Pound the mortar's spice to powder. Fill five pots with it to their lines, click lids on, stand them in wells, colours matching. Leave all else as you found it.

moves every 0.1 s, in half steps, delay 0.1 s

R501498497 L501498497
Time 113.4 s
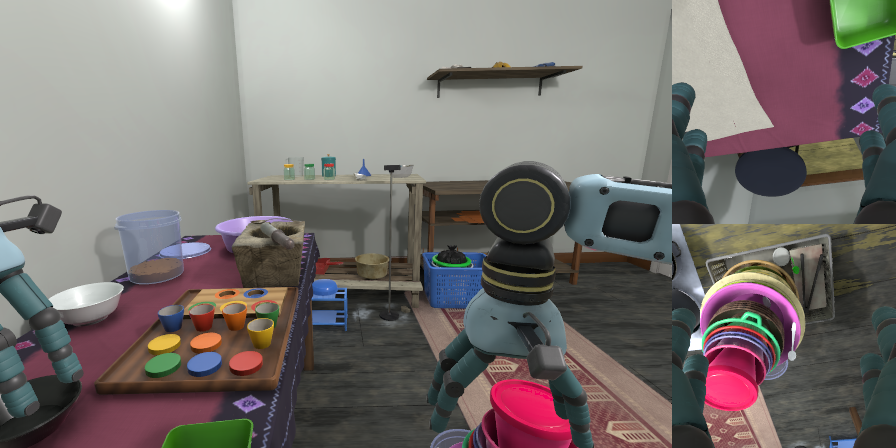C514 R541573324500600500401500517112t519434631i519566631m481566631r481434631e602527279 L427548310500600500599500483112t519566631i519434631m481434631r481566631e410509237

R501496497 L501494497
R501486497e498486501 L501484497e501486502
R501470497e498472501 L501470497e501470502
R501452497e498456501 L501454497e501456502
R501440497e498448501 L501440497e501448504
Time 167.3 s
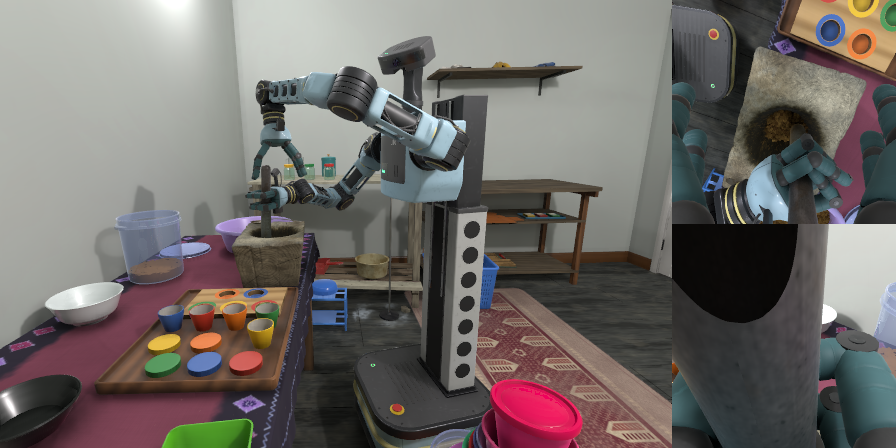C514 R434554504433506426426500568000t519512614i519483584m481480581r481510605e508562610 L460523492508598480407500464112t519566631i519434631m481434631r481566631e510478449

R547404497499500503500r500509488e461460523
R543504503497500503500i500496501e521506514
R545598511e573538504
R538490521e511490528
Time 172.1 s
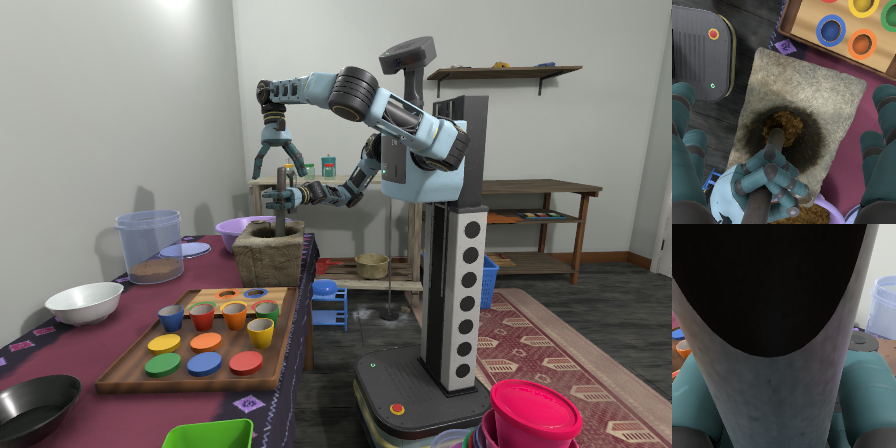C514 R441546515432502426426500568000t519512614i519483584m481479581r481510605e513556624 L459523492508598480407500464112t519566631i519434631m481434631r481566631e510478449

R475542512m500497503e497496503
R478384503m500497504e412416528
R468442498m500498504r500509488e433448515
R464592493r500509488e510532465
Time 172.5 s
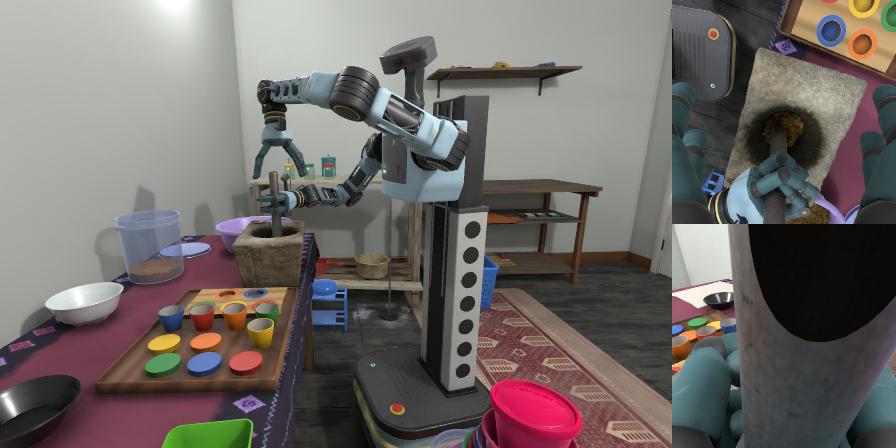C514 R436544517432502427426500568000t519512614i519483584m481479581r481509606e509553624 L459523492508598480407500464112t519566631i519434631m481434631r481566631e510478449

R476588485e506532467
R486422475
R491412467i500494499m500499505
R487560460m500499506
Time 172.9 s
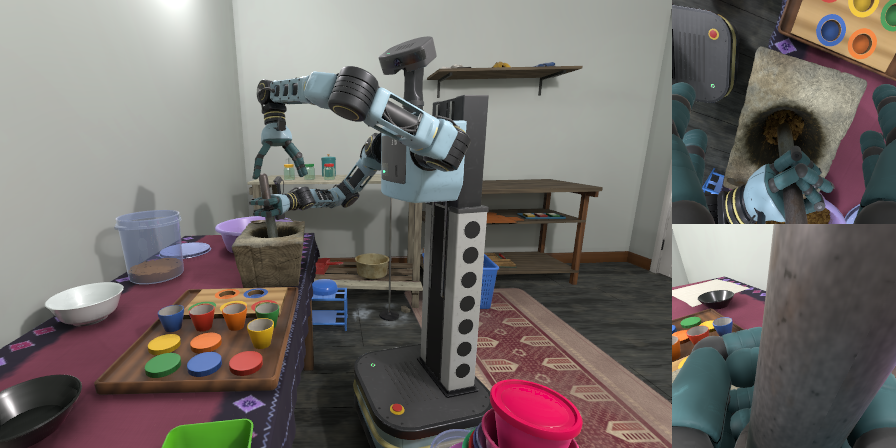C514 R431545513432502427427501568000t519512614i519483584m481479581r481510605e505553620 L459523492507598480407500464112t519566631i519434631m481434631r481566631e510478449

R502594460r500509488
R513442462i500495501
R526414464i500494499m500499506
R526554462r500509488e529538459
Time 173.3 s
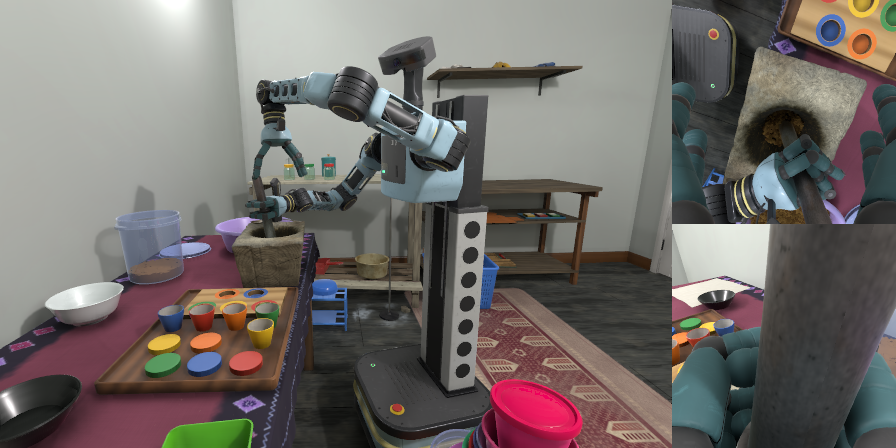C514 R431545507432502427427500568000t519512614i519483584m481480581r481510605e504557614 L459523492508598480407500464112t519566631i519434631m481434631r481566631e510478449

R536592469m500498505e542548468
R540438481i500495501e471478501
R546414492i500494499m500498505e464466520
R543554497r500508488e551532494
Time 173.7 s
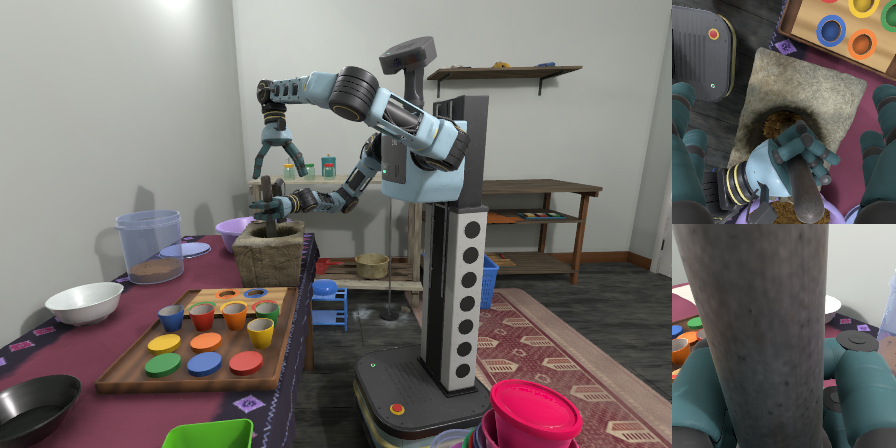C514 R436545503432503427427500568000t519512614i519483584m481480581r481511604e505559612 L459523492508598480407500464112t519566631i519434631m481434631r481566631e510478449

R548590506e564538503
R543436518i500495501m500497504e483470531
R538412526i500496501m500497503e467452546
R528546529m500496502e547510523
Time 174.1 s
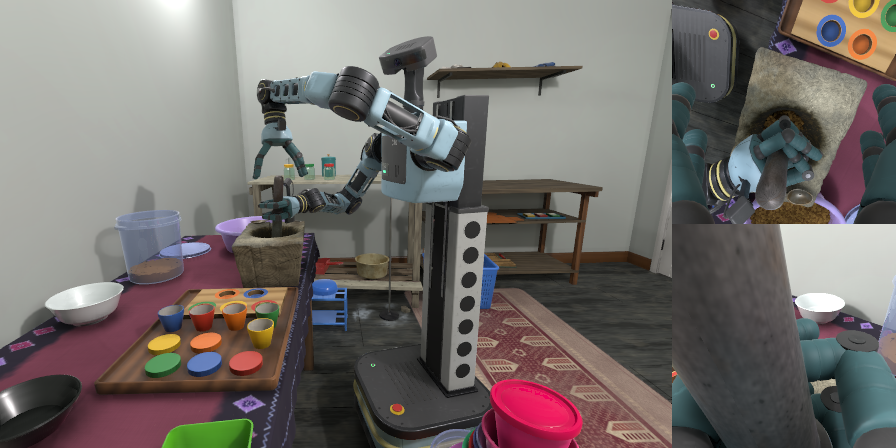C514 R442545505432502427427500568000t519512614i519483584m481480581r481511604e509560615 L460523491507598481407500464112t519566631i519434631m481434631r481566631e510478449

R526602534e568522522
R512450538m500495501e481456546
R505404541e449430558
R492530540502500499500e519492527
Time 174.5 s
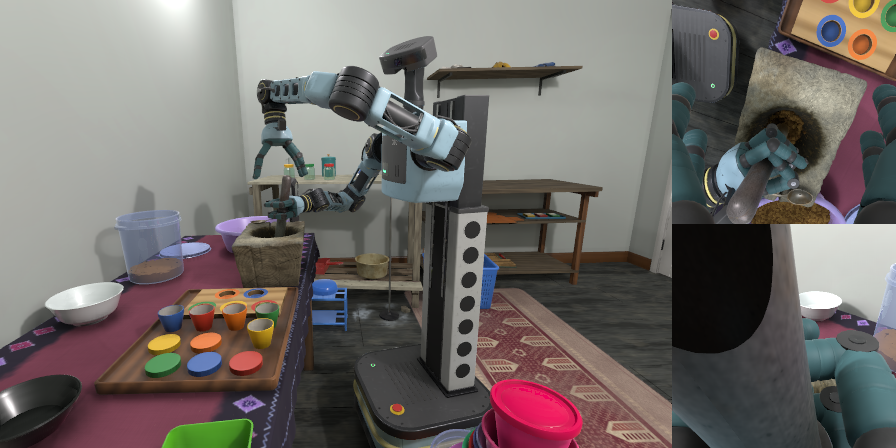C514 R444546511432502427427500568000t519512614i519483584m481480581r481510605e512558620 L460523491507598481407500464112t519566631i519434631m481434631r481566631e510478449

R493612536e557524509
R486496528e488470527
R481384521m500495501r500509488e419410543
R466482519m500496502r500509488
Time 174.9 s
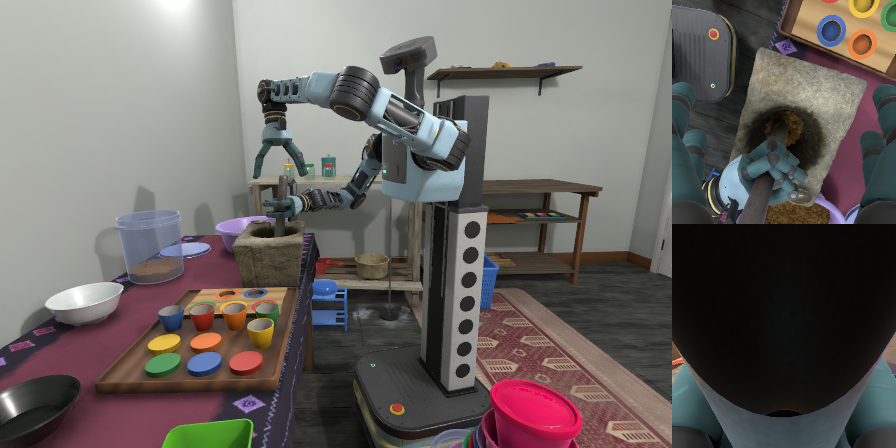C514 R441549515432502427427501568000t519512614i519483584m481479581r481510605e513556624 L460523491507598481407500464112t519566631i519434631m481434631r481566631e510478449

R467606515m500496502r500509488
R472550503m500497503
R476388491e427442507
R473438481i500494499m500497504r500509488e444470495
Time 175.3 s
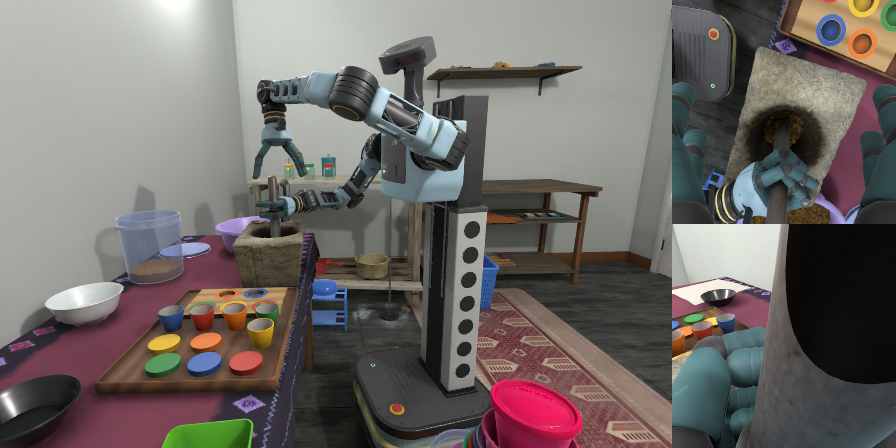C514 R435551517432502427427501568000t519512614i519483584m481479581r481509606e512556622 L460522492507598480407500464112t519566631i519434631m481434631r481566631e510478449

R469588476m500498504
R484576469505498496500m500498505
R497416465i500495501
R504434461i500494499r500509488e445472486
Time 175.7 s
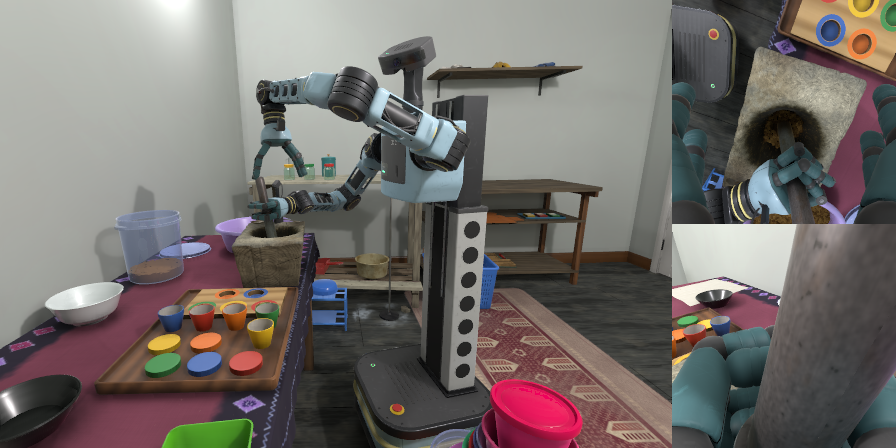C514 R431552512432503427427501568000t519512614i519483584m481479581r481509605e509558617 L460523492507598480407500464112t519566631i519434631m481434631r481566631e510478449

R505580456m500499506e521542447
R517574461i500494500e517536461
R529416466i500495501e451468491
R537432471i500494499m500499506r500509488e466478500
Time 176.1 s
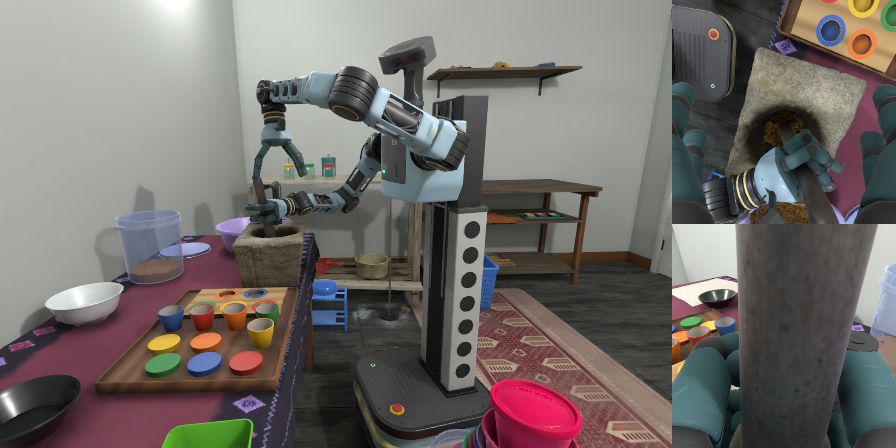C514 R432552506432504427426501568000t519512614i519483584m481480581r481510605e507560612 L460523492507598480407500464112t519566631i519434631m481434631r481566631e510478449

R538578475e550546467
R546572485e544538486
R546400498i500495501m500498505e461464515
R537320505504500499500i500494499r500508488e413420530
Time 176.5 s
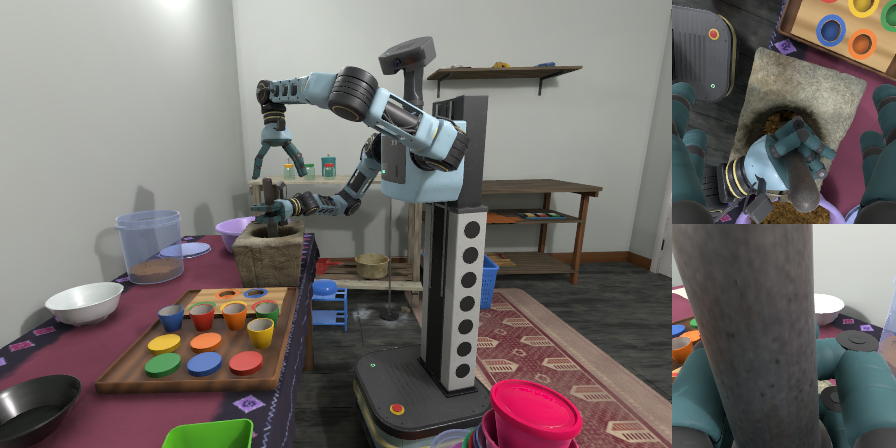C514 R438551503432504427427500568000t519512614i519483584m481480581r481511604e509562611 L460522492507598481407500464112t519566631i519434631m481434631r481566631e510478449

R527348504e425430522
R521432501i500495501m500497504e461460510
Ri500496501e482482504
R506486498m500496503
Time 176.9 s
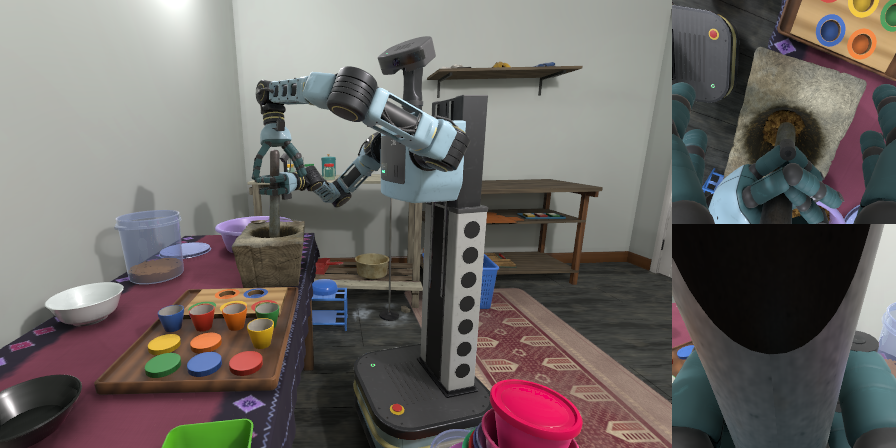C514 R441533504432503426426500568000t519512614i519483584m481480581r481511604e501555613 L460523492507598480407500464112t519566631i519434631m481434631r481566631e510478449

Rm500496502
R504546501
R514674504501500497500m500495501e596570492
R529704512503500497500e620578495
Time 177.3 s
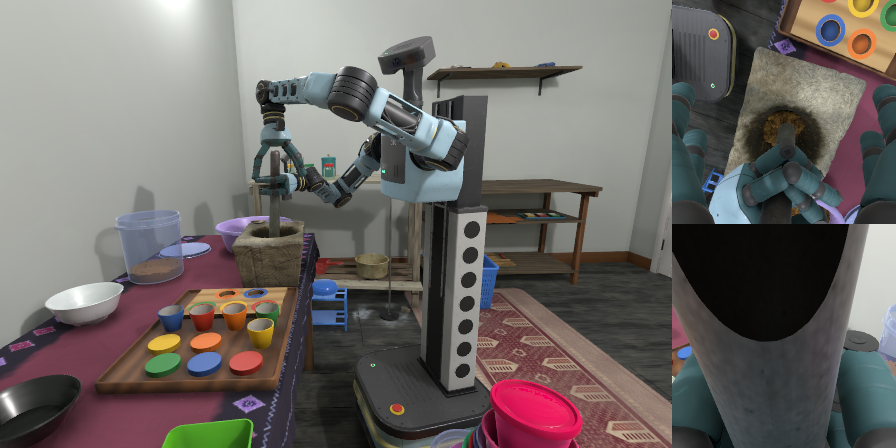C514 R440541504432502426426500568000t519512614i519483584m481480581r481510605e506559613 L460523492508598481407500464112t519566631i519434631m481434631r481566631e510478449

R531532524e528502529
R534406533e458442551
R520498538503500497500e509480541
R516610537e569520520
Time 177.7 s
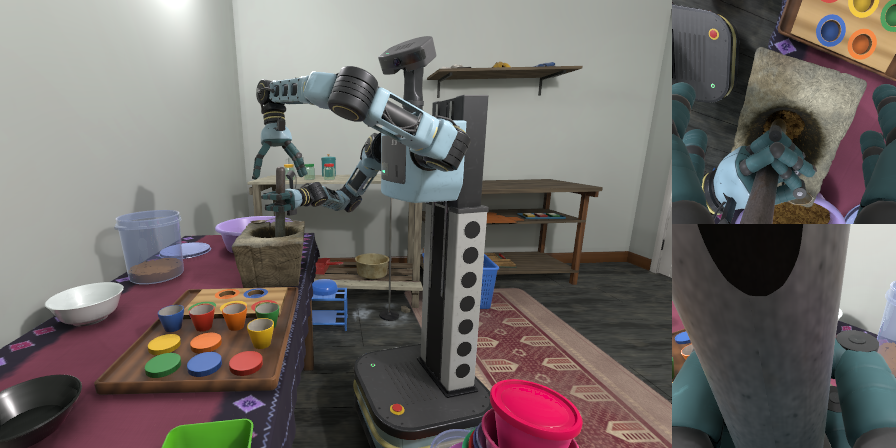C514 R444545508432502426426500568000t519512614i519483584m481479581r481510605e512560618 L460523492508598481407500464112t519566631i519434631m481434631r481566631e510478449

R503520537e510480537
R496388535e433420553
R480468536m500496502r500509488e471458539
R481608531e546522498
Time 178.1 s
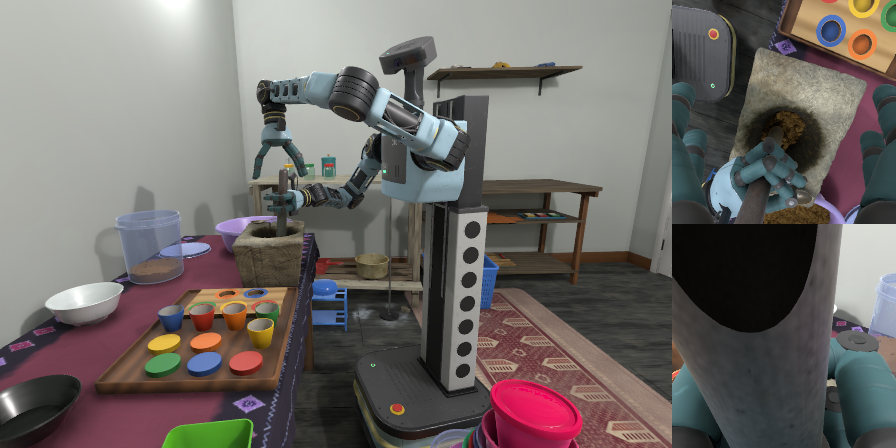C514 R443544514432502426426500568000t519512614i519483584m481479581r481510605e512556623 L459523492508598481407500464112t519566631i519434631m481434631r481566631e510478449

R480570521m500497503e516506505
R478402511m500497504e426424530
R471420507507500496500m500498504r500509488e421428530
R463568502e501516479
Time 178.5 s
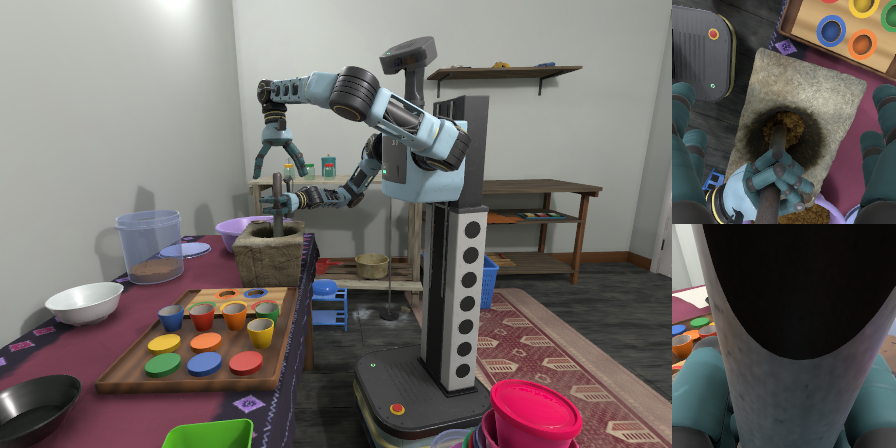C514 R438544516432501426426501568000t519512614i519483584m481479581r481509606e510553625 L459523491508598481407500464112t519566631i519434631m481434631r481566631e510478449

R471606495r500509488
R479458481
R486380475i500494500m500499505e418442501
R484472471i500494499m500499506
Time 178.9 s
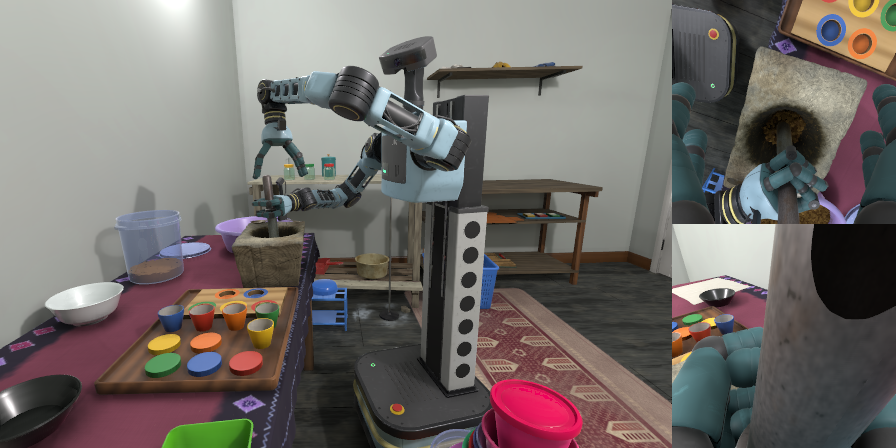C514 R433546515432502426426501568000t519512614i519483584m481479581r481509605e507554621 L460523492507598480407500464112t519566631i519434631m481434631r481566631e510478449

R489634472
R497600472i500495501r500509488
R506414467e445466486
R517400461i500494499m500499506e437460495
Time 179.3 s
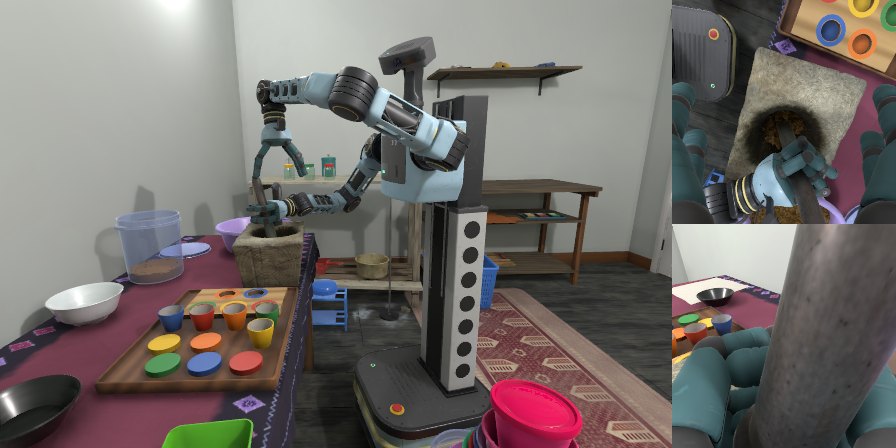C514 R431554510432504426426501568000t519512614i519483584m481480581r481510605e509560615 L460522492507598480407500464112t519566631i519434631m481434631r481566631e510478449

R518550458e518532458
R531590465m500498505e536546463
R536438476i500495501r500509488e470482493
R543414484i500494499m500498505e465470509
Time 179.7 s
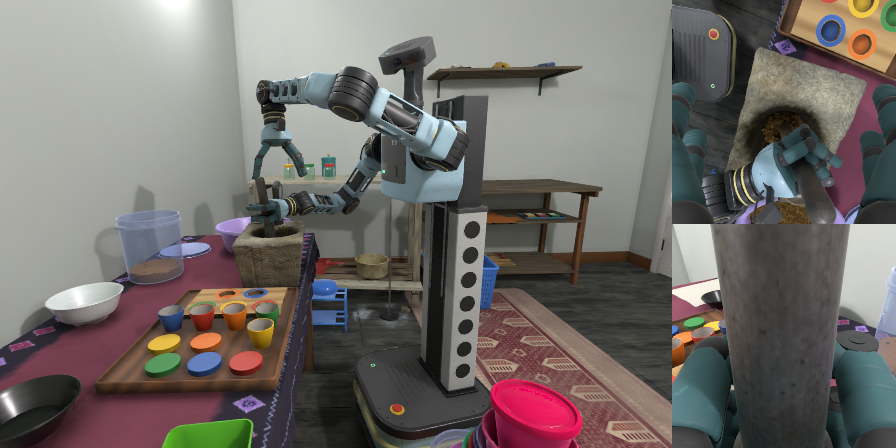C514 R434553504432505427427500568000t519512614i519483584m481480581r481511604e508562611 L460522492507598480407500464112t519566631i519434631m481434631r481566631e510478449

R542554487e548534485
R547592497e561540495
R545436509i500495501m500497504e482476523
R542412520i500494499m500497503e471460539
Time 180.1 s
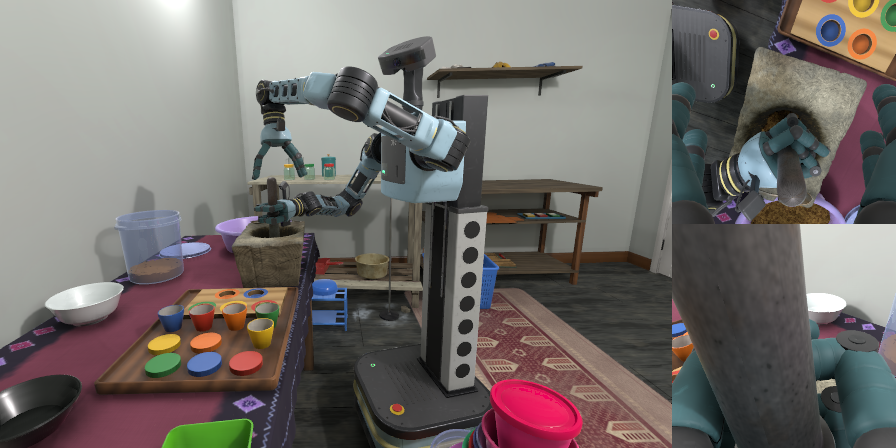C514 R440554503432504427427500568000t519512614i519483584m481480581r481511604e512564611 L460522492507598481407500464112t519566631i519434631m481434631r481566631e510478449

R535554524i500495501e554516518
R533590531m500496503e564520523
R520434538i500496501m500496502e475454546
R513410540m500495501e455440556
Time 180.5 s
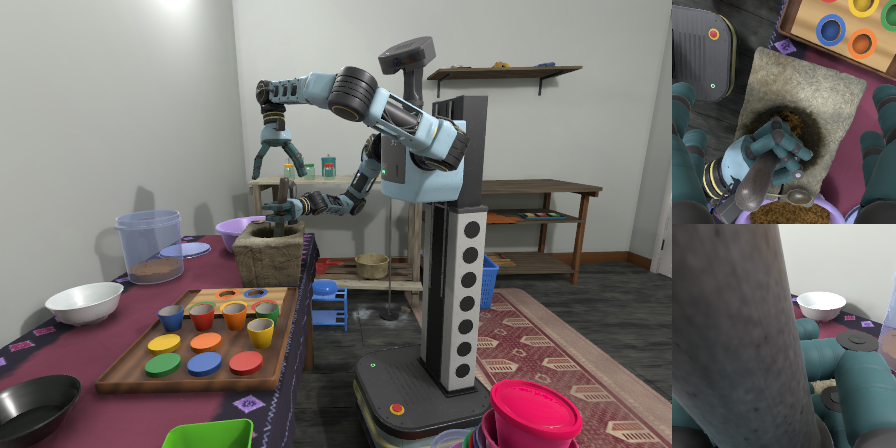C514 R445553508432503427427500568000t519512614i519483584m481480581r481511605e516563616 L460522492507598481407500464112t519566631i519434631m481434631r481566631e510478449

R500546540e533500525
R499608536m500495500e557518515
R490470533m500494500e478458536
R484392528r500509488e425418549
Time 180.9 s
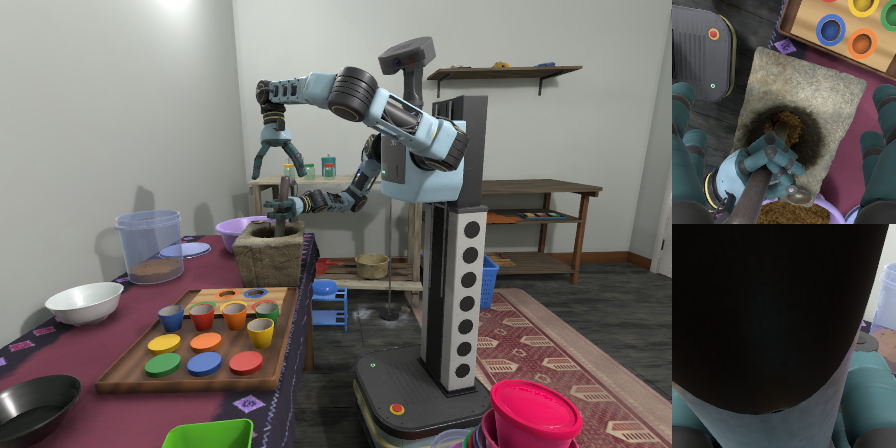C514 R444554513433502426426500567000t519512614i519483584m481479582r481510606e518561620 L460522491507598481407500464112t519566631i519434631m481434631r481566631e510478449

R469512527r500509488e485480518
R471608520r500509488e530524488
R473518507m500495501e480484502
R476376497m500496502r500509488e412422520
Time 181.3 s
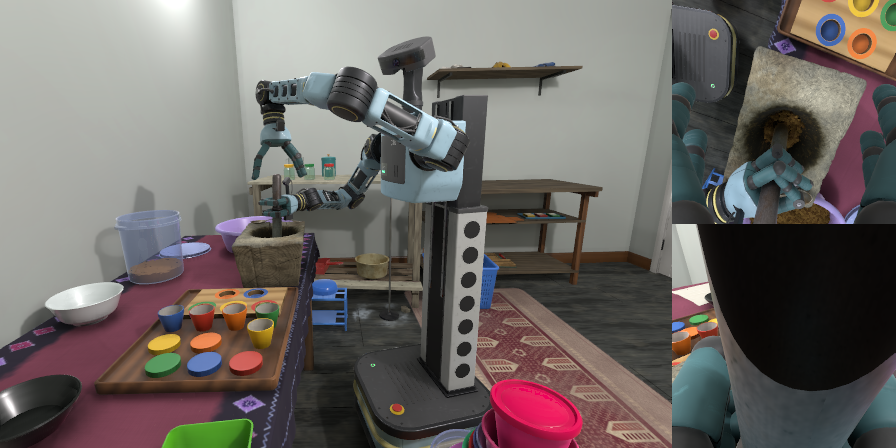C514 R438555517433502426426500567000t519512614i519483584m481479582r481509606e516558622 L460522492507598480407500464112t519566631i519434631m481434631r481566631e510478449

R474424492i500494499m500496502r500509488e437456506
R475560489m500497503e505526471
R481656485i500495500m500498504e550572446
R486516477i500495501m500498505e483508474
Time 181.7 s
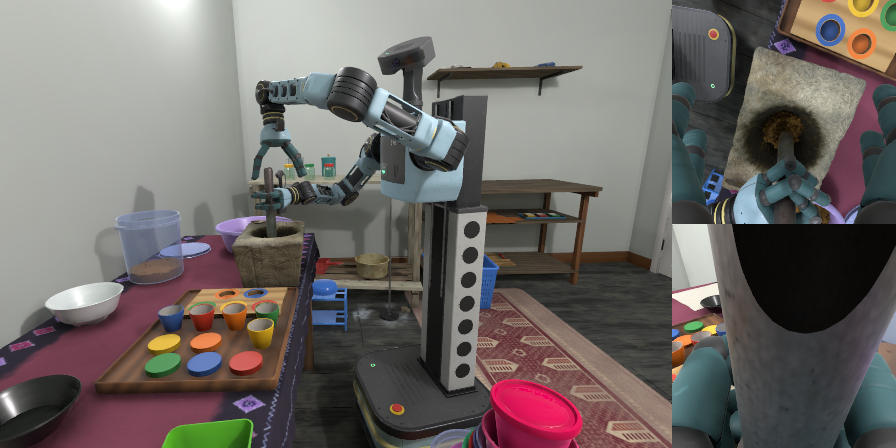C514 R433554515433502426426500567000t519512614i519483584m481479581r481509606e512559619 L460523492507598480407500464112t519566631i519434631m481434631r481566631e510478449

R492378469i500496501m500499506r500509488e412434501
R492448463i500494500e447476486
R498590461i500494499e519544448
R513546462i500494500m500499507r500509488e502524466
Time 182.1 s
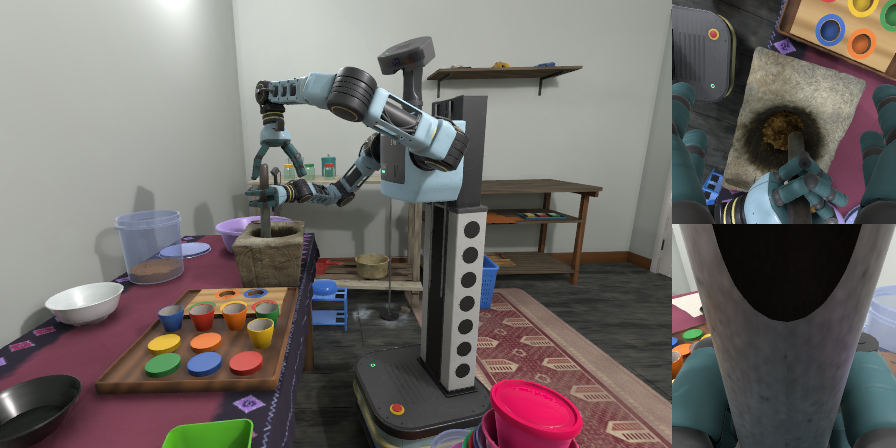C514 R430551510432503426426500568000t519512614i519483584m481479581r481510605e507558615 L459523492508598480407500464112t519566631i519434631m481434631r481566631e510478449

R522378465m500500507e430448493
R524318477504500499500i500494499m500499506e408416513
R521362487r500509488e430430510
Ri500494500e466462507
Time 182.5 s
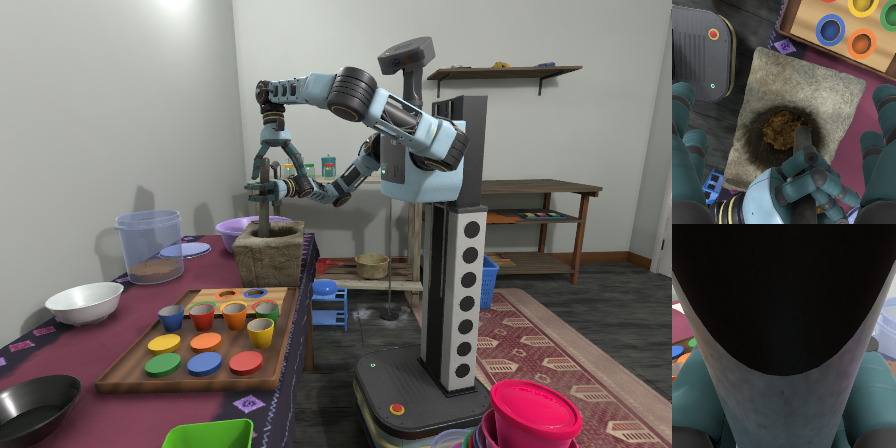C514 R433535505432503427427500568000t519512614i519483584m481480581r481510605e499552614 L459523491508598480407500464112t519566631i519434631m481434631r481566631e510478449

Ri500495501m500498505
Ri500496501m500498504 L504498501
Rm500497504
R504508499m500497503
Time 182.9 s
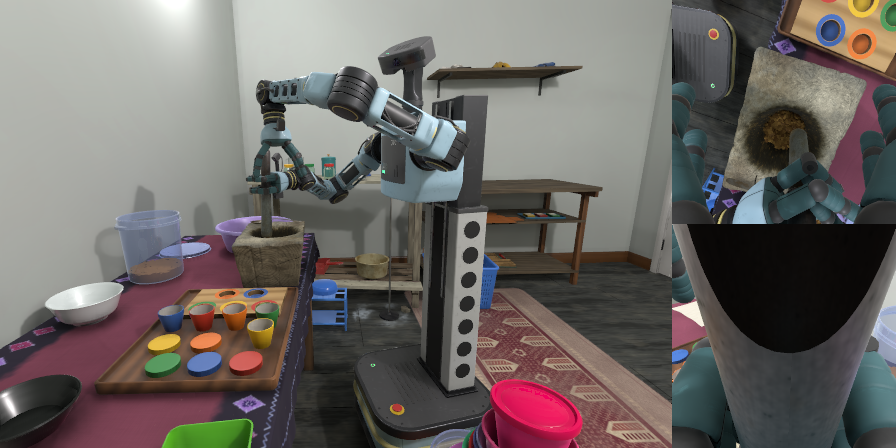C514 R433533505432503426426500568000t519512614i519483584m481480581r481510605e498551615 L459523492508598480407500464112t519566631i519434631m481434631r481566631e510478449

R508618491
R517726482m500496502e611606452
R531618484e560560478
R546430492e470470512
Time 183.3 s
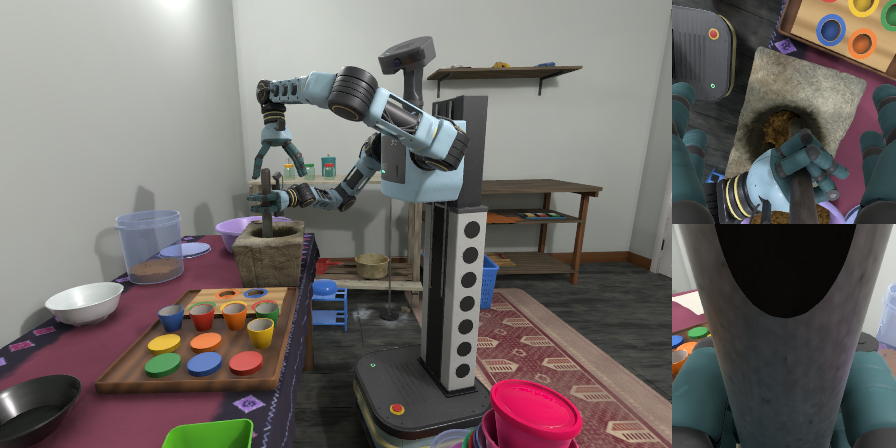C514 R435555504432503426426500568000t519512614i519483584m481480581r481511604e510563610 L460522492507598480407500464112t519566631i519434631m481434631r481566631e510478449

R548452499i500494499m500497504e484480522
R549592503e568538497
R542564514504500494500i500494500e545520517
R538402526i500495501e462450539
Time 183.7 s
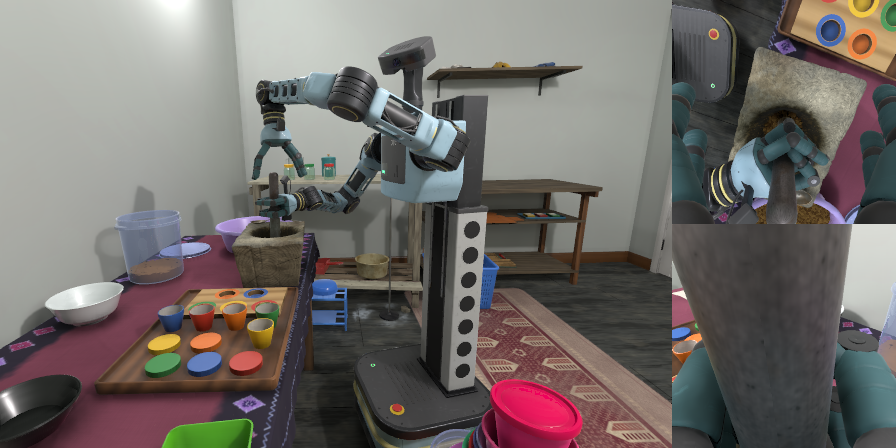C514 R441556504432503426426500568000t519512614i519483584m481480581r481510604e514564612 L460522492507598480407500464112t519566631i519434631m481434631r481566631e510478449

R529438533i500496501e480460548
R526586534m500497503e567520518
R518574536e548506531
R508408537m500496503e453432551
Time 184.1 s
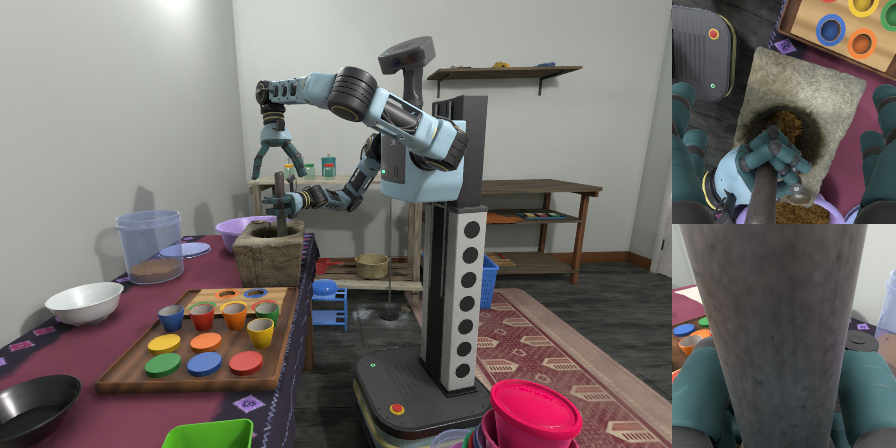C514 R445556509433503426426500568000t519512614i519483584m481480581r481510605e517563617 L460522492507598480407500464112t519566631i519434631m481434631r481566631e510478449

R494430540e456440552
R486578536m500496502e541514510
R485598530e547524504
R481444521e462454525
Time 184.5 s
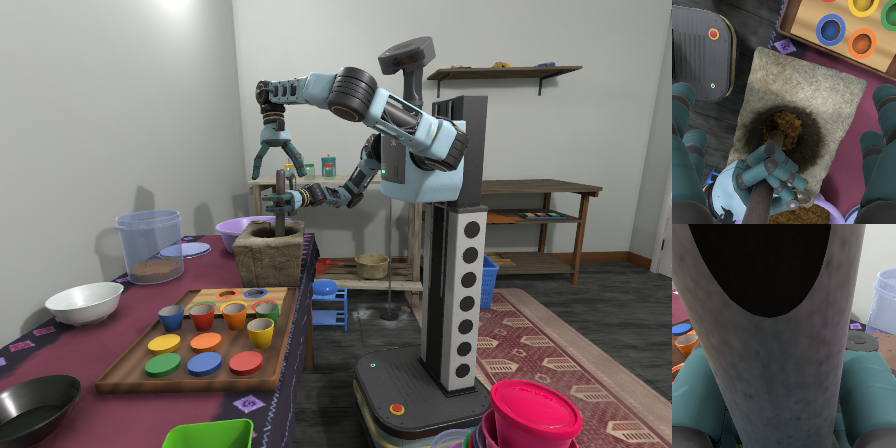C514 R442555515433503426426501567000t519512614i519483584m481480581r481510605e518560621 L460523492507598480407500464112t519566631i519434631m481434631r481566631e510478449

R474396517i500495501e425426535
R462524512i500494499r500509488e486496496
R468608506r500509488e523532474
R474502492i500495501e468484493
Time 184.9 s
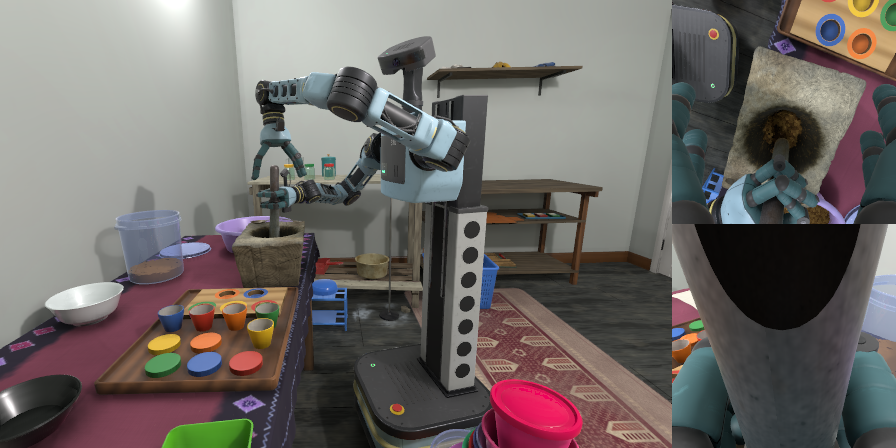C514 R436554517432503426426501568000t519512614i519483584m481479581r481510605e515558622 L459523492508598480407500464112t519566631i519434631m481434631r481566631e510478449

R480384483i500494499m500497503e415432509
R472478478m500497504r500509488e459490484
R479604473m500498505e519548448
R491532465r500509488e487516466
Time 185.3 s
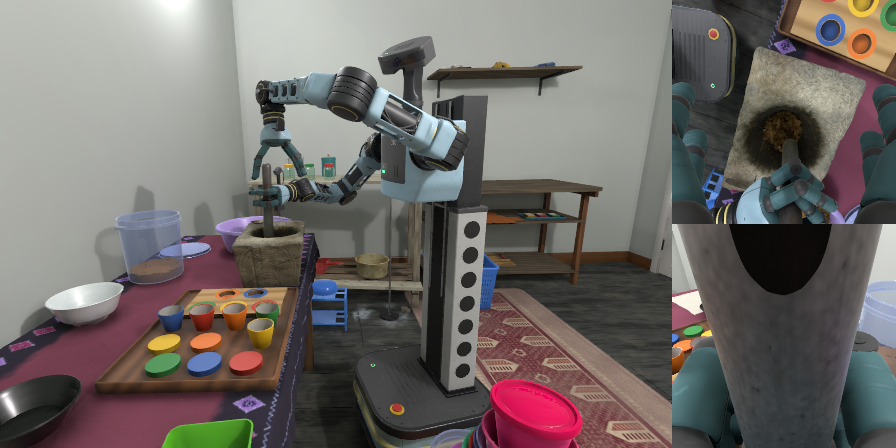C514 R431553514432504427427501568000t519512614i519483584m481479581r481509605e510558619 L459523492508598480407500464112t519566631i519434631m481434631r481566631e510478449

R504396461i500495501e429454489
R510472459i500494499m500499506e468492479
R516596459e532550450
R524528465i500494500e504520473
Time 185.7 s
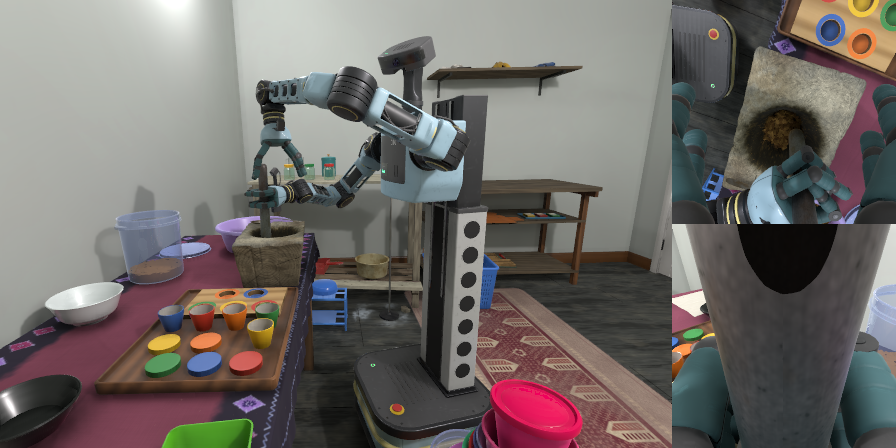C514 R431552508432503426426500568000t519512614i519483584m481479581r481510605e507560613 L460523492508598480407500464112t519566631i519434631m481434631r481566631e510478449

R535396472e449462499
R539472477i500494499m500499506r500508488e492496496
R544596481e562548476
R546532494i500494500e526518502
